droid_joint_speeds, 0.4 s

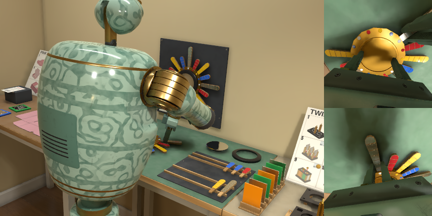R joints 66 -1 -70 61 97 -101 -37, 496 59 18, -14 22 -97, -84 -54 -1, 17. L joints 99 30 -121 105 101 -71 76, 442 142 28, 0 1 -100, -35 -94 -1, 80. Torso joints 302. Base. Camera -728 -812 667, 76 56 -31, 60 -80 5

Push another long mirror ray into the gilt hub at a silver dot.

[0.00, 0.00, 0.00, 0.00, 0.00, 0.00, 0.01, 0.71, 0.00, 0.00, 0.00, 0.00, 0.00, 0.00, 0.00, 0.20, 0.000, 0.000, 0.000, 0.000]
